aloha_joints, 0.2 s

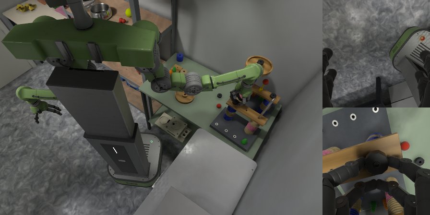R joints 79 19 42 48 126 140 8, 176 -707 959, 0 1 -100, 77 63 0, 27, tips 18 -20 146, 18 23 146, -18 5 140, -18 -5 140. L joints 102 -20 33 93 130 134 148, 11 507 842, 0 0 -100, 51 -86 0, 126, tips 18 74 147, 18 -74 147, -18 -74 147, -18 74 147. Torso joints 773. Base. Camera -546 -357 1942, 53 9 -84, 12 -99 -3
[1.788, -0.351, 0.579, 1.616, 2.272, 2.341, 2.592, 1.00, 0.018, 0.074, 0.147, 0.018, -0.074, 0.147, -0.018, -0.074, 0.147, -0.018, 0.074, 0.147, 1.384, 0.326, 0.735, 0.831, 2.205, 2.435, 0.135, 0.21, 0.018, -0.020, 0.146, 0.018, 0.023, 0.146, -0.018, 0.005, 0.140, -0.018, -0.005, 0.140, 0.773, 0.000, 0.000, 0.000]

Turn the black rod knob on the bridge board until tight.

[1.787, -0.351, 0.579, 1.616, 2.272, 2.341, 2.593, 1.00, 0.018, 0.074, 0.147, 0.018, -0.074, 0.147, -0.018, -0.074, 0.147, -0.018, 0.074, 0.147, 1.395, 0.363, 0.642, 0.910, 2.169, 2.477, 0.606, 0.10, 0.018, 0.016, 0.125, 0.018, -0.029, 0.112, -0.018, -0.025, 0.119, -0.018, 0.025, 0.119, 0.773, 0.000, 0.000, 0.000]
